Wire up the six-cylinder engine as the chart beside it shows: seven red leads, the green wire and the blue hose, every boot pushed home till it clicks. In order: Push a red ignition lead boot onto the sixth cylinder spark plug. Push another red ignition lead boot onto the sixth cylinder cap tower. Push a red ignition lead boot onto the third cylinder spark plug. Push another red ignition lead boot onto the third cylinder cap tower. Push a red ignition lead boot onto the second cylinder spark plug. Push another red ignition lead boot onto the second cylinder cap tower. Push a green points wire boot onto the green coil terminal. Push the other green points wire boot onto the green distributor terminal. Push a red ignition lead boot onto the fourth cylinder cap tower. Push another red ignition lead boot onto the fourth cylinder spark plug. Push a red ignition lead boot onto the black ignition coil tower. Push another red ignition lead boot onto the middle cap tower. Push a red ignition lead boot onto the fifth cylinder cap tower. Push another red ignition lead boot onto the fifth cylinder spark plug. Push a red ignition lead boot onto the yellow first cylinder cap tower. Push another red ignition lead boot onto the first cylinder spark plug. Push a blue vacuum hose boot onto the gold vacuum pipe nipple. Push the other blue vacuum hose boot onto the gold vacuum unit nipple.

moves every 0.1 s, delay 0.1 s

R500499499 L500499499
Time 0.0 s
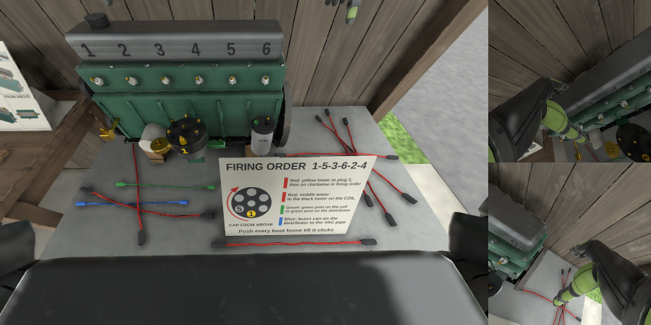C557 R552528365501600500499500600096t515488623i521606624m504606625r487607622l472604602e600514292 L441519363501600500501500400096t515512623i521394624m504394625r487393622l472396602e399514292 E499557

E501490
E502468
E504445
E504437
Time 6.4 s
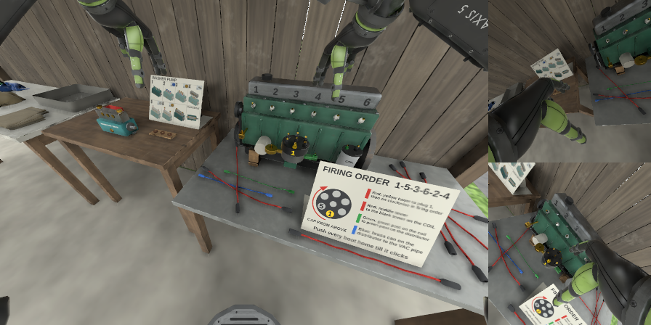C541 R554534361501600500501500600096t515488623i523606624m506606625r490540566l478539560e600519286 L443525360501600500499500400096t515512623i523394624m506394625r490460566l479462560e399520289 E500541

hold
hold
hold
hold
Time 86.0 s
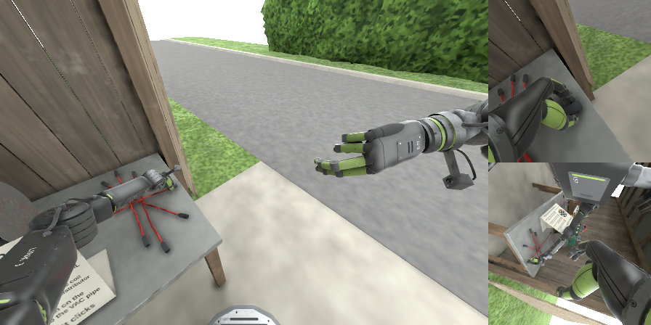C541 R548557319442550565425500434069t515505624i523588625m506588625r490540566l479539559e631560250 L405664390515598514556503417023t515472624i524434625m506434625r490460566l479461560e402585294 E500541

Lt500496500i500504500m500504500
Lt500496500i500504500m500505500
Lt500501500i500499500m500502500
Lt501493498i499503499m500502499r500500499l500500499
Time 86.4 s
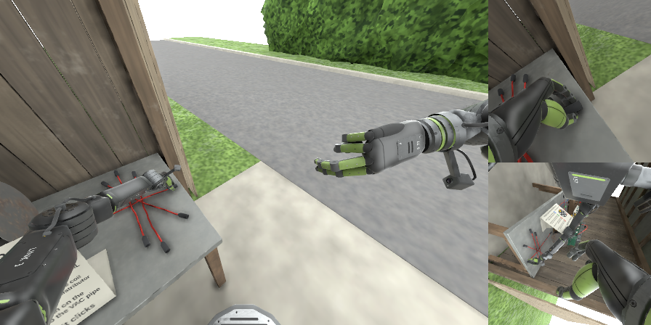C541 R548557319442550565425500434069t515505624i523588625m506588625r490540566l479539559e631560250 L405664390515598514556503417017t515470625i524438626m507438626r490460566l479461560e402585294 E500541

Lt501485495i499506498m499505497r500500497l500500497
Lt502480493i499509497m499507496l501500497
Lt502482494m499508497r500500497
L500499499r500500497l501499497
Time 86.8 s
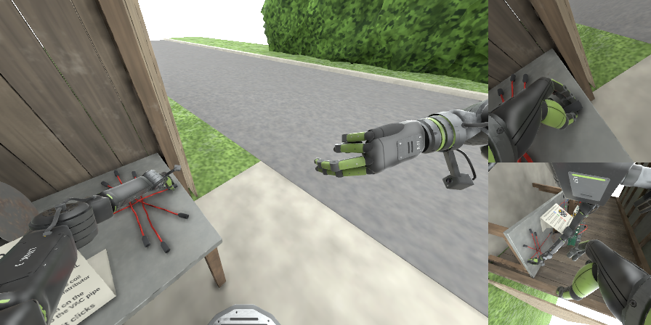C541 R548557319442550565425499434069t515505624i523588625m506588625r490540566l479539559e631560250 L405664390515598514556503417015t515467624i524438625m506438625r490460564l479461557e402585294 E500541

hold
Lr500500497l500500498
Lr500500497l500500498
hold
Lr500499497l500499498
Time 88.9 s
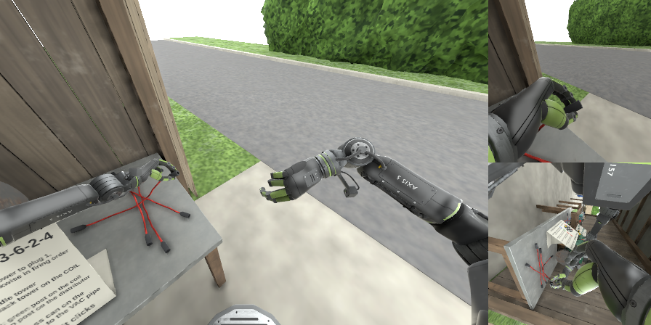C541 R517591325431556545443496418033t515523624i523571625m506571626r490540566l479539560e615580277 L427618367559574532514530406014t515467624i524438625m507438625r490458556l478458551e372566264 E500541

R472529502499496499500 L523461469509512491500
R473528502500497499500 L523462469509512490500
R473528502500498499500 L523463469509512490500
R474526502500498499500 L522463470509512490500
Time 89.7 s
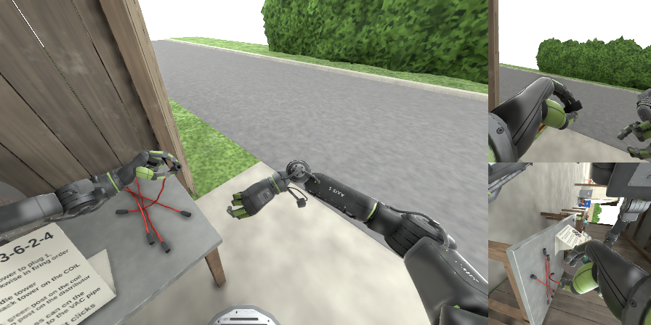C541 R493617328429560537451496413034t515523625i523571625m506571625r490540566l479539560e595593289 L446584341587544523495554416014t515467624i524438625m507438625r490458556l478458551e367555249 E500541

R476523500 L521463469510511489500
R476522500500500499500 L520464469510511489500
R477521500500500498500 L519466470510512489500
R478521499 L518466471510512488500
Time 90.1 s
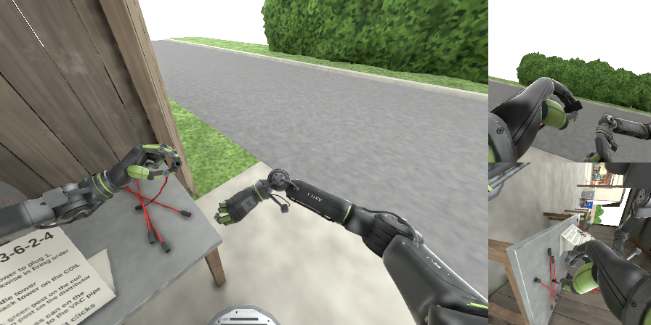C541 R482627329430561536452497412034t515523625i523571625m506571625r490540566l479539560e586597292 L455568327595527513491566426014t515468624i524438625m507438625r490458556l478458551e366555245 E500541

R479519500500501499500 L517468473510511488500
R481518499500501499500 L515471475510511488500
R483515500501502498500 L512476478510511489500
R485513500e491502501 L510480481510510489500e503496517
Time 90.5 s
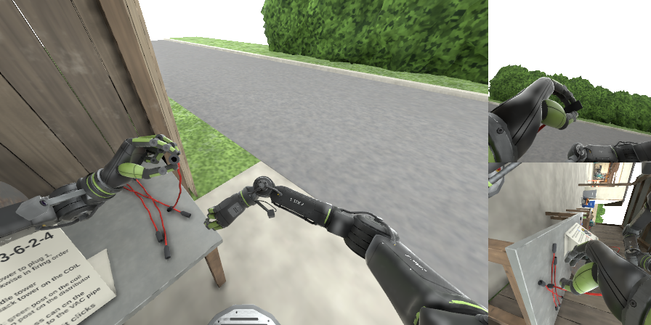C541 R472636329431563536452498413034t515523625i523571625m506571625r490540566l479539560e576601293 L462554315600509499492578438014t515468624i524438625m507438625r490458556l478458551e366555247 E500541

R488510501501502499500e487503502 L506485487509508491500
R491508502501502499500 L499489492506506493500
R495504500 L481495495503504496500
L464498497
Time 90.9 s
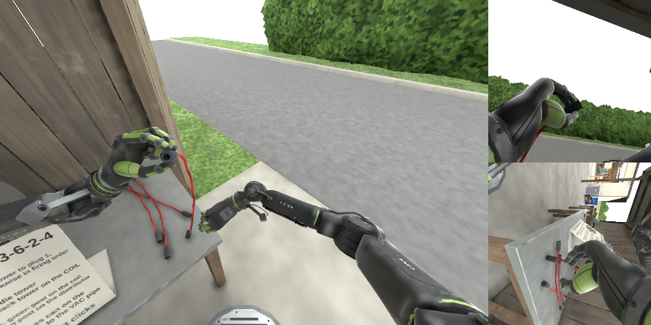C541 R466642330434564539449500414034t515523625i523571625m506571625r490540566l479539560e571602294 L464547309599496487497586449014t515468624i524438625m507438624r490458556l478458551e367554253 E500541

L457499498t500480493r500499499
L460499499
R501499500 L464499500
L468499500
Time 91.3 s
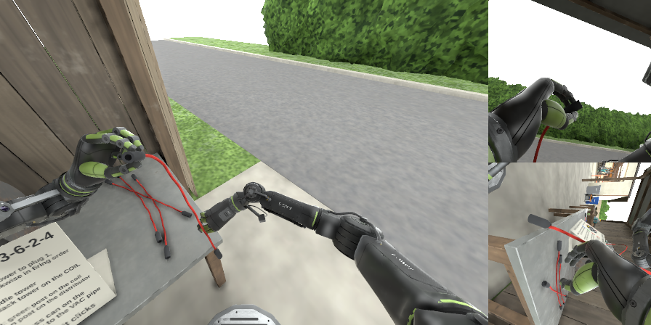C541 R466642330434564539449500414034t515523625i523571625m506571625r490540566l479539560e571602294 L447546308599495486497586449014t515468624i524438625m507439624r490457556l478458551e366555242 E500541

L473499500
L480499499
L490498498
L498498499
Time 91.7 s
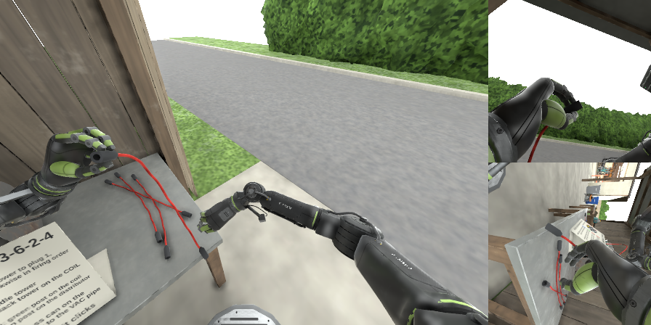C541 R466642330434564539449500414034t515523625i523571625m506571625r490540566l479539560e571602294 L434547309599495486497586449014t515468624i524438625m507438624r490457556l478458551e366556237 E500541

hold
hold
hold
hold
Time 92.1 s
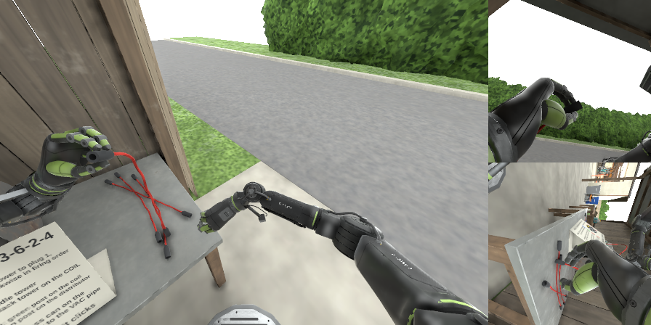C541 R466642330434564539449500414034t515523625i523571625m506571625r490540566l479539560e571602294 L433546309599495486497586449014t515468624i524438625m507438624r490457556l478458551e366556237 E500541

R502499499 L502499498
hold
L502499499
hold
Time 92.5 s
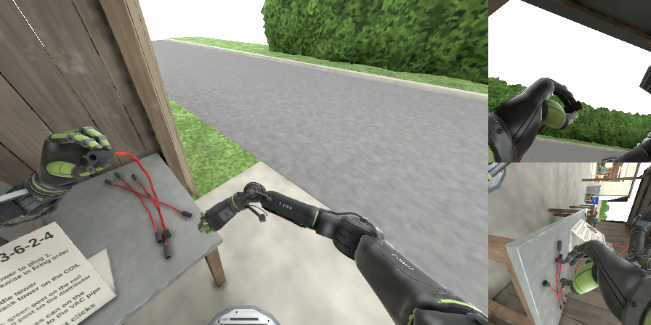C541 R467642330434564539449500414034t515523625i523571625m506571625r490540566l479539560e571602294 L434547309599495486497586449014t515468624i524438625m507438624r490457556l478458551e366556237 E500541

hold
hold
hold
hold
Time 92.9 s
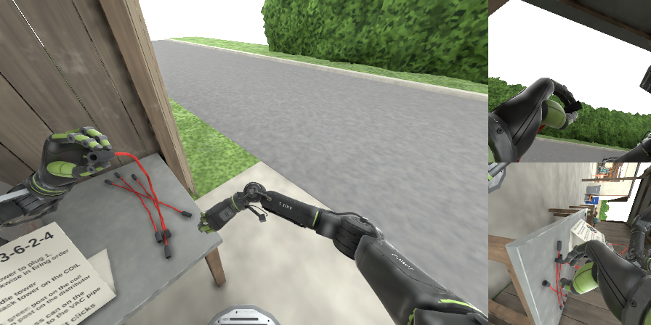C541 R467642330434564539449500414034t515523625i523571625m506571625r490540566l479539560e571602294 L434547309599495486497586449014t514468624i524438625m507438624r490457556l478458551e366556237 E500541

hold
hold
hold
hold
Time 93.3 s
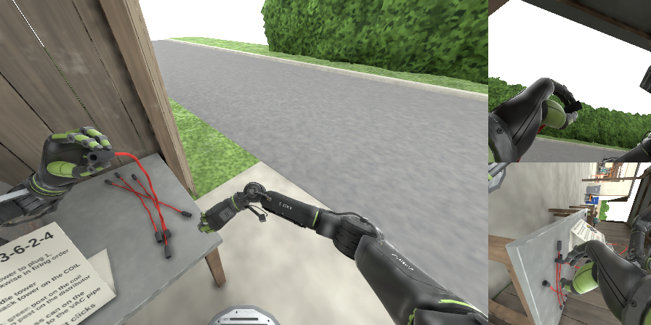C541 R467642330434564539449500414034t515523625i523571625m506571625r490540566l479539560e571602294 L434547309599495486497586449014t514468624i524438625m507438624r490457556l478458551e366556237 E500541

hold
hold
hold
hold
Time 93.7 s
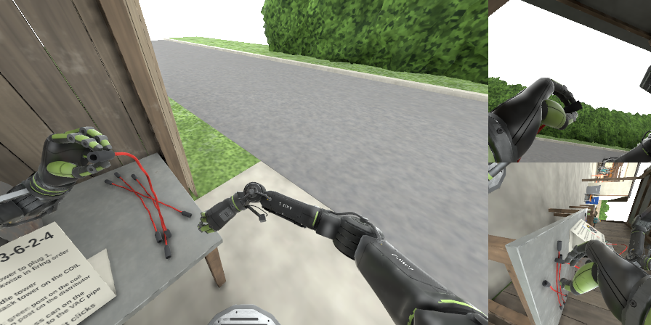C541 R467642330434564539449500414034t515523625i523571625m506571625r490540566l479539560e571602294 L434547309599495486497586449014t514468624i524438625m507438624r490457556l478458551e366556237 E500541

hold
hold
hold
hold
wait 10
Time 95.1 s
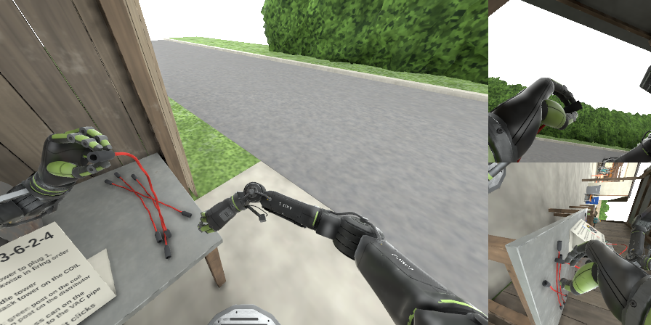C541 R467642330434564539449500414034t515523625i523571625m506571625r490540566l479539560e571602294 L434547309599495486497586449014t514468624i524438625m507438624r490457556l478458551e366556237 E500541

hold
hold
hold
hold
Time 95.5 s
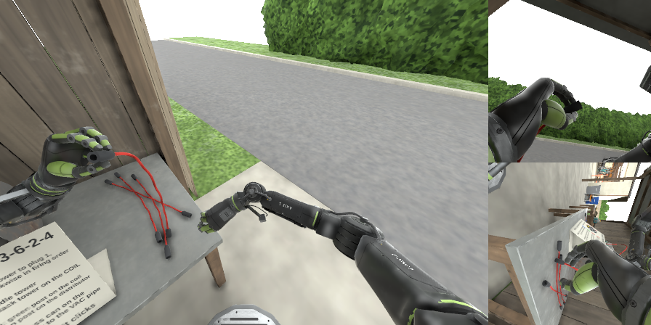C541 R467642330434564539449500414034t515523625i523571625m506571625r490540566l479539560e571602294 L434547309599495486497586449014t514468624i524438625m507438624r490457556l478458551e366556237 E500541

hold
hold
hold
hold
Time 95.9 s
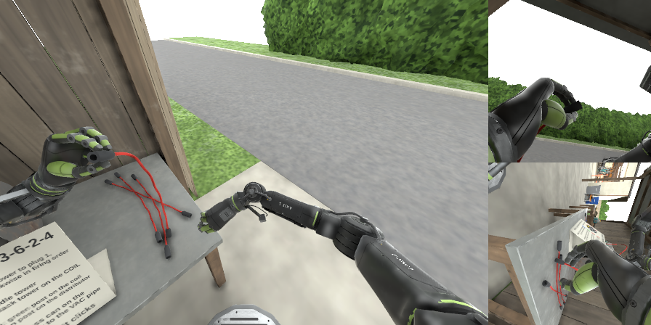C541 R467642330434564539449500414034t515523625i523571625m506571625r490540566l479539560e571602294 L434547309599495486497586449014t514468624i524438625m507438624r490457556l478458551e366556237 E500541

hold
hold
hold
hold
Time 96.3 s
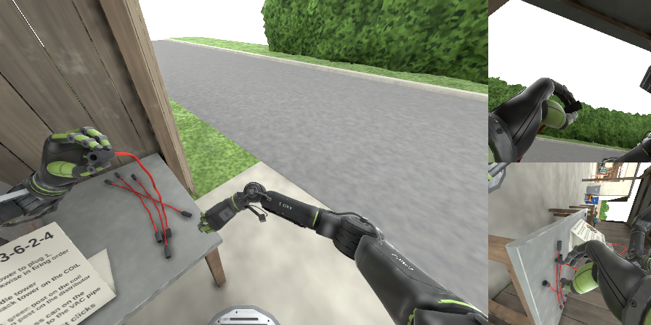C541 R467642330434564539449500414034t515523625i523571625m506571625r490540566l479539560e571602294 L434547309599495486497586449014t514468624i524438625m507438624r490457556l478458551e366556237 E500541

R489504497500503499500
R477510495501506499500
R466514491502509500500 Lt502480493m499508497
R461516488503512501500
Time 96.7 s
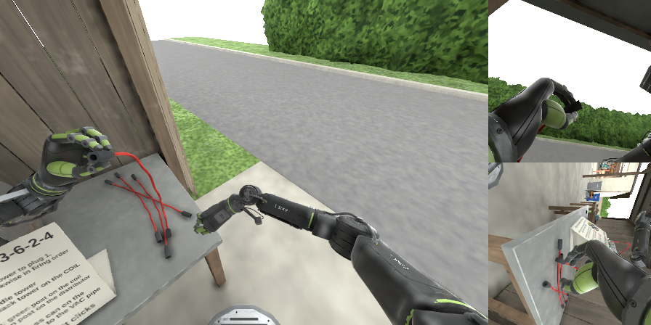C541 R462645330436564542445501416034t515523625i523571625m506571625r490540566l479539560e567603294 L434547309599495486497586449014t514468624i524438625m507438624r490457556l478458551e365556237 E500541

R459517485504513502500
R458517483504512503500
R459516482505511505500
R461515484506510506500
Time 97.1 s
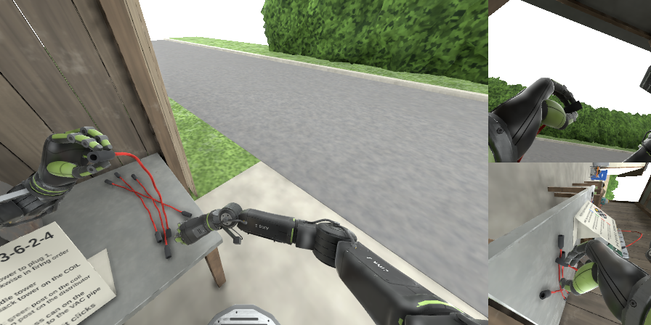C541 R444652325443561556431503427034t515523625i523571625m506571625r490540566l479539560e556607292 L434547309599495486497586449014t514468624i524438625m506438625r490457556l478458551e366556237 E500541

R467514489506508507500
R475512496505506507500e474508485
R483511504503503504500e478496499
R489508509e481489507
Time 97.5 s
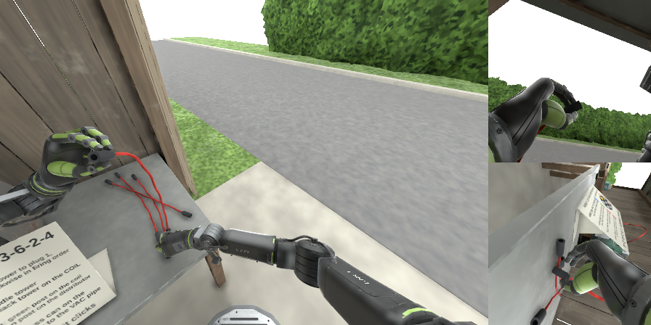C541 R430659321446551567423502436034t515523625i523571625m506571625r490540566l479539560e543614284 L434547309599495486497586450014t514468624i524438625m506438625r490457556l478458551e366556238 E500541

R493506510e484490506
R494504508e486493502
R496503505e489498498
R498501503e492501496
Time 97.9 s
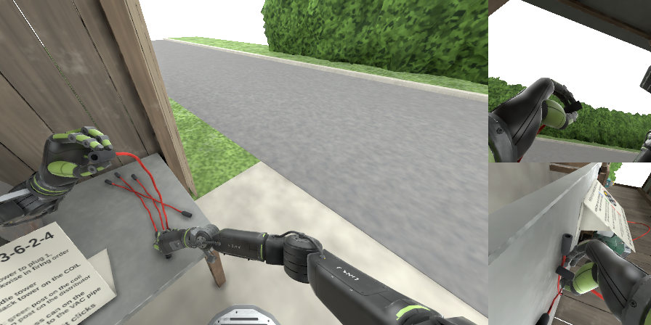C541 R425662325446550568423501437033t515523625i523571625m506571625r490540566l479539560e536610286 L434547309599495486497586449014t514468624i524438625m506438625r490457556l478458551e366556238 E500541

Re495501496
hold
hold
hold
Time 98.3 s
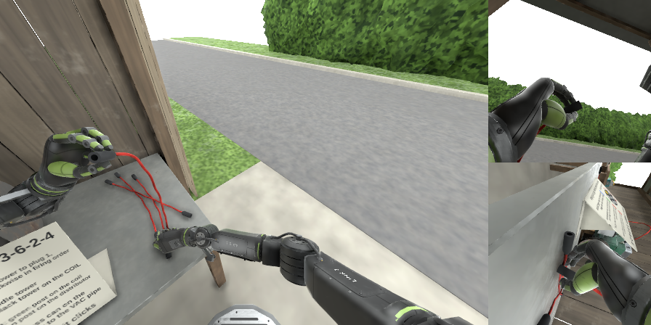C541 R425663326446550568423502437033t515523625i523571625m506571625r490540566l479539560e535610285 L434547309599495486497586449014t514468624i524438625m506438625r490457556l478458551e366556238 E500541

Rt500506500i500496500m500495500
hold
Rt500506500i500496500m500495500
Rt500505500i500495500m500495500
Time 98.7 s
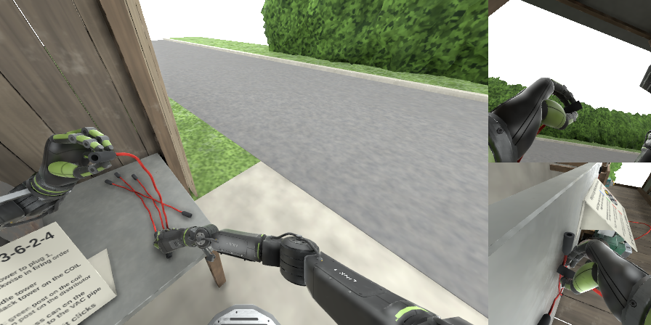C541 R425663326446550568423502437026t515527625i523569625m506567625r490540566l479539560e535610285 L434547309599495486497586449014t514468624i524438625m506438625r490457556l478458551e366556238 E500541

Rt500500499i500495500m500495500
Ri500495500m500495500
Rt500499500i500494500m500495500
Ri500494500m500495500
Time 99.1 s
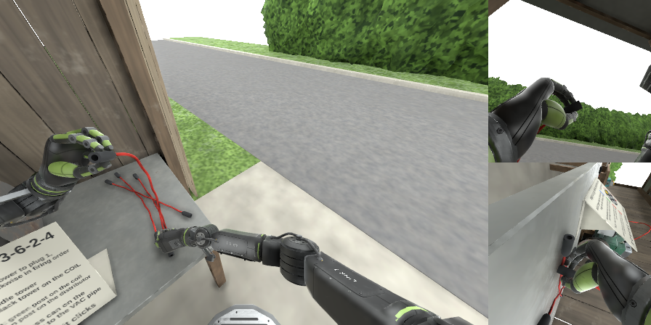C541 R425663326446550568423502437020t515528624i524564626m506561625r490540566l479539560e535610285 L434547309599495486497586449014t514468624i524438625m506438625r490457556l478458551e366556238 E500541

Rt501500500i500494500m500495500
Ri500493500m500494500
Ri500493499m500500499
Rt500502500i500492499m500501499
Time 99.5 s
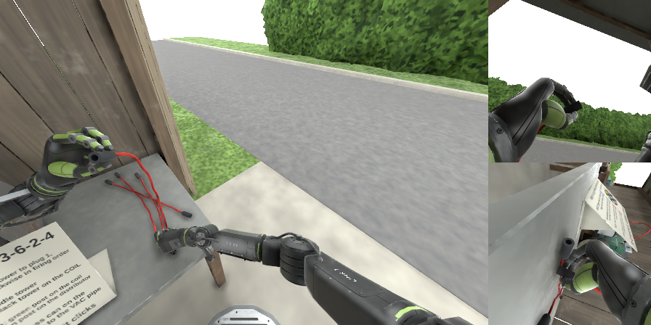C541 R425663326446550568423502437017t515525625i524558626m507556626r490540566l479539560e535610285 L434547309599495486497586449014t514468624i524438625m506438625r490457556l478458551e366556238 E500541

Rt500505499i499496499m500497499
Rt500508498i499496498m500495499r500500498l500500498
Rr500500497
Rt501508499m499496499l501500497
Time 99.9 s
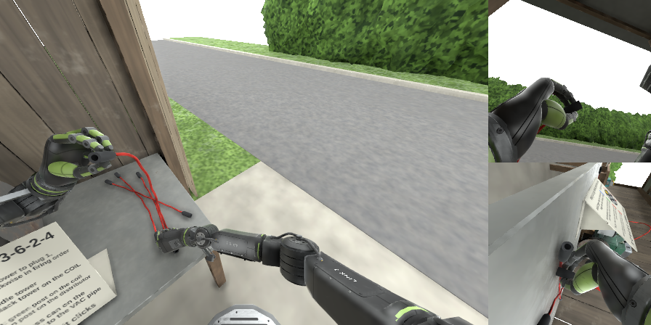C541 R425663326446550568423501437016t514524625i524555626m507555626r490540566l478539559e535610285 L434547309599495486497586449014t514468624i524438625m506438625r490457556l478458551e366556238 E500541

Rr500500497
hold
Rr500501498l500501498
hold
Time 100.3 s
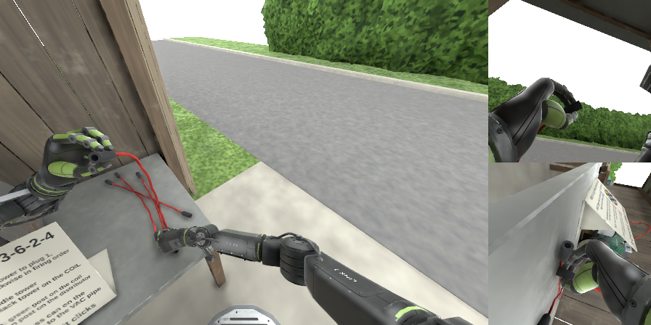C541 R425663326446550568423501437015t514524625i524555626m506555626r490540562l479539556e535610285 L434547309599495486497586449014t514468624i524438625m506438625r490457556l478458551e366556238 E500541

hold
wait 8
Li498511496
hold
hold
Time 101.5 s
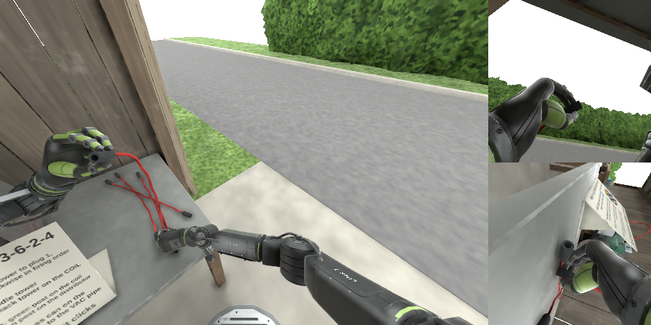C541 R425663326446550568423502437015t514524625i524555626m506555626r490541561l478540555e535610285 L434547309599495486497586449014t514468624i523438625m506438625r490457556l478458551e366556238 E500541

hold
hold
hold
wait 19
Rt501511498i499495499m500495498 L502498499t502477491i499512495m500510496
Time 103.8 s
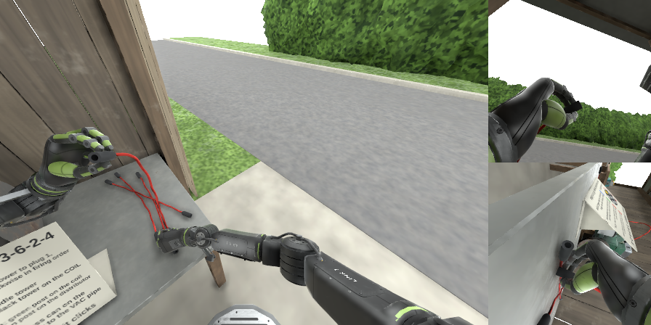C541 R425663326446550568423502437015t514524625i524555626m506555626r490541561l478540555e535610285 L434547309599495486497586449014t514468624i523439625m506438625r490457556l478458551e366556238 E500541

R501498500501500501500t502520495i498491497m500491496r500500499 Lt502474490i499514495m500511496
R501495500500501503500t503530490i496486494m499486493r500501498l500500499 L502498499495501499500t502473489m499511495
R502492500499503504500t504534487i496484493m498484491r500501497l500501498 L503499499490502498500t503473489m499512495
R504488501499504506500 L505499500486503497500
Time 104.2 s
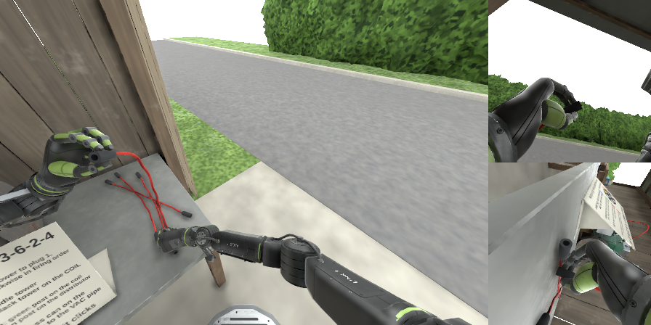C541 R425662326445548568422499438013t514526625i524554626m506554626r490541560l478540554e535611285 L434547309599493485497584445014t514468624i524439625m506438625r490457556l478458551e366556237 E500541

R507486503499504507500r500501497l500501498 L507498502483503497500
R510484504499504508500m495484492l500501498 L510499503482503497500
R512482506499504508500 L511499504481503496500
R513482507498505507500e517501504 L513499504481503496500
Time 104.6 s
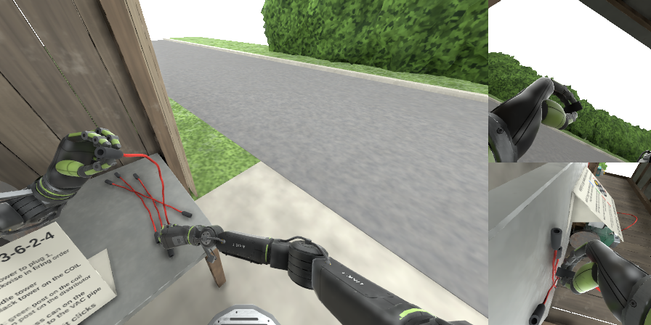C541 R428656328445544571419490443013t515526625i526553625m510555626r490542557l478542552e540613284 L437546310597484483498567426014t514468624i524440625m506438625r490457556l478458551e366556235 E500541

R514481507498505507500e518497509 L514499505482503496500
R515480508499504507500e518495509 L515499506482503495500
R517480509499504507500e519494507 L516500506482503495500
R519480509499504506500 L517500506482503495500t505472489i497513495
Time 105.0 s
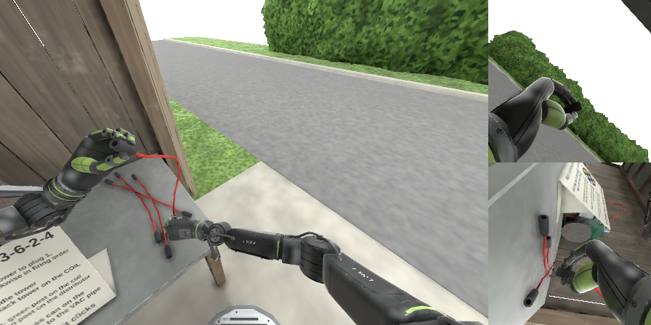C541 R434648332445540573416480449013t514526625i526553625m510555626r490542557l478542551e548613287 L443546313595473484498544410014t513468624i524440625m506438625r490457556l478458551e366556235 E500541

R520480509499504506500 L517500507482503495500
R520479509499505506500 L518500507482504495500
R520479510499505505500 L518500507482504495500
R522479510499504505500 L518500508482503494500
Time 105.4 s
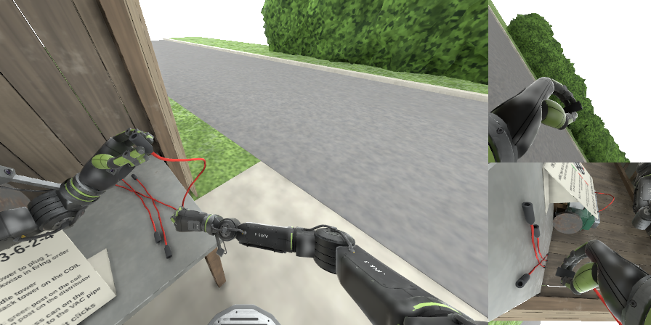C541 R442639336447537576415472455013t514526625i526553625m510555626r490542557l478542551e557609290 L450546317592462488495519402014t513467624i524440625m506438625r490457556l478458551e366556238 E500541

R523480509499504505500 L518500508482503494500
R523479509499504504500 L519500507482503495500
R523478510499504504500 L518501507482503495500
R524479510499504503500 L518501508482503494500
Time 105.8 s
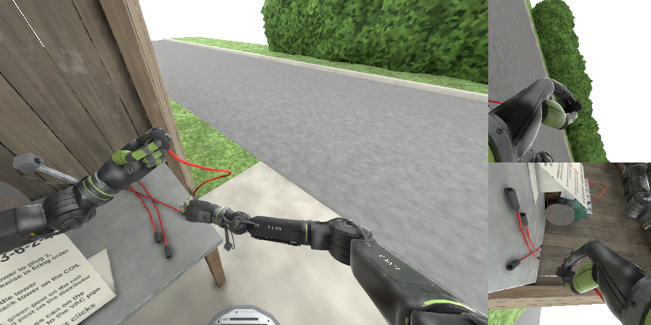C541 R452630341449535579415465461013t514526625i526553625m510555626r490542557l478542551e567605293 L457546321587452496491492401014t513467624i524440625m506438625r490457556l478458551e366555243 E500541

R525479510499504503500t504533488m495483490r500501499 L518500509483503493500t506472488
R525478510499504503500e513493502 L518500509483503493500e503495518
R525479509499504503500e521486503 L518500508483503494500
R526479508500503502500 L517500508483504494500
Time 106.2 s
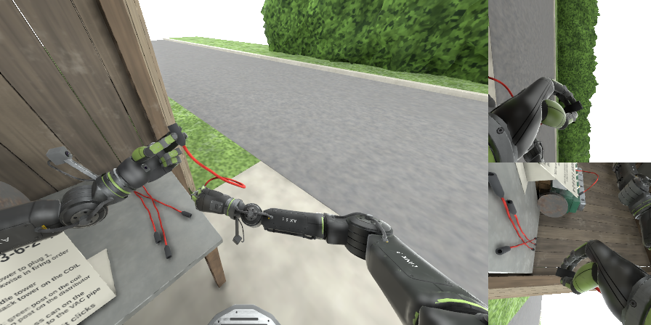C541 R462622345453534581414460467013t514526625i526553625m508555626r490543556l478542551e576600294 L464546325582443506484468407014t514467624i524439625m506438625r490457556l478458551e367554250 E500541

R527478509500503502500 L517501508482504493500
R527479508499504501500 L516501509482503493500
R527479508499504501500 L516501509483503493500
R528479508500504500500 L515500509483504493500
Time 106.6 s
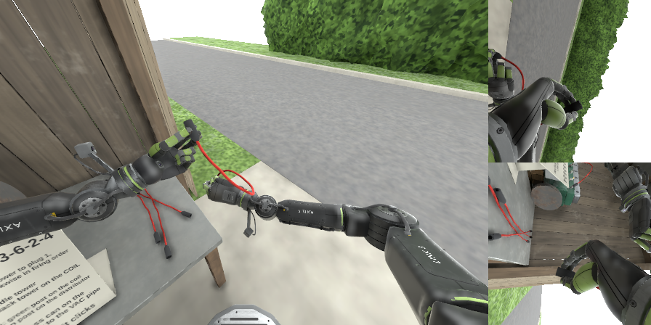C541 R474613349456534583414458472013t514526625i526553625m508555626r490543556l478542551e586592295 L471547330576437517474447419014t515467624i524439625m506438625r490457556l478458551e369553258 E500541

R528479507500503500500 L514500509483504493500
R528478507500503499500 L513500509483504492500e508491517
R528479506500503499500 L513501509483504492500
R528480506500503499500 L512501509483504492500
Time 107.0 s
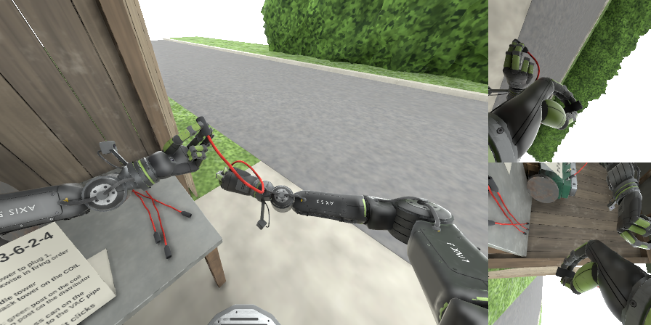C541 R486604353461534585412459476013t514526625i526553625m508555626r490543556l478542551e595583294 L476547335570435529462432437014t515467624i524439625m506438625r490457556l478458551e372550265 E500541

R528481505500503498500e520474495 L511501509483504492500
R528480504501503497500e519471495 L510500509483505492500
R528480504501503497500 L509500509484505492500
R528482503501503496500 L508501508484505492500
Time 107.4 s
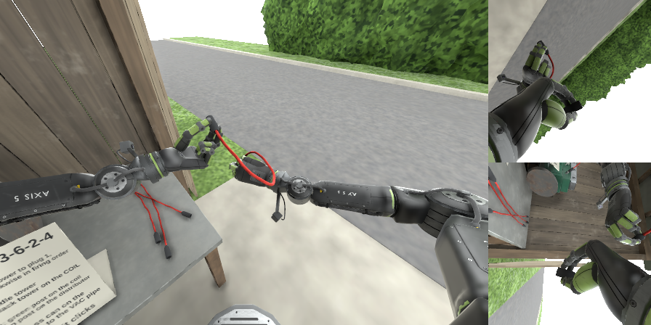C541 R498596355466535587410462480013t514526625i526553625m508555626r490543556l478542551e604573292 L480548340564435541450424459014t515467624i524439625m506438625r490457556l478458551e374549270 E500541

R528481502501503496500 L507501508484505492500
R527482501502502495500 L505501508484506491500
R527483501502502494500 L504500509484506491500
R527483500502502494500 L502501508484506491500
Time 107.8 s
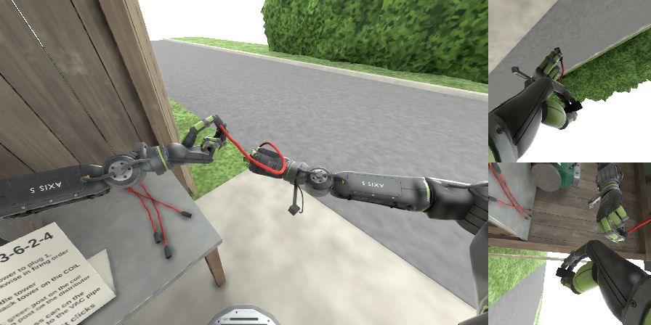C541 R510589356471535589407468482013t514526625i526553625m508555626r490543556l478542551e612562287 L482549344560439552437424483014t515467624i524439625m506438625r490457556l478458551e376553274 E500541

R526484499502502494500 L501500508485507491500
R525485498502502493500 L500501508485507492500
R524486497503502492500 L498500507485507492500
R523487496503502491500 L497499506486508491500
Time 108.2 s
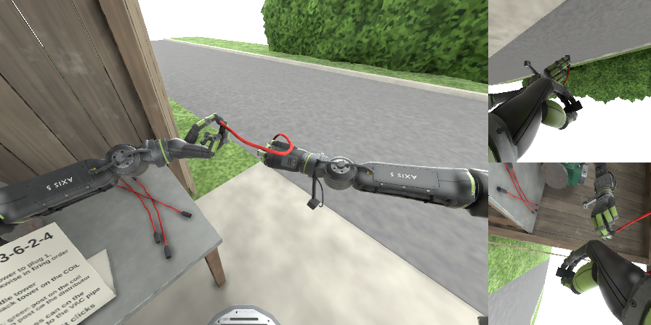C541 R521583356478535591404478485013t514526625i526552625m508555626r490543556l478542551e618552280 L482550349558445560428431507014t515467624i524439625m506438625r490457556l478458551e377564276 E500541

R522488496503502491500 L496500506486509491500
R520489495503501492500 L494500506486509492500
R518491495503501493500i494485493m497484492 L494500506486509492500
R515493495 L494501504486509493500
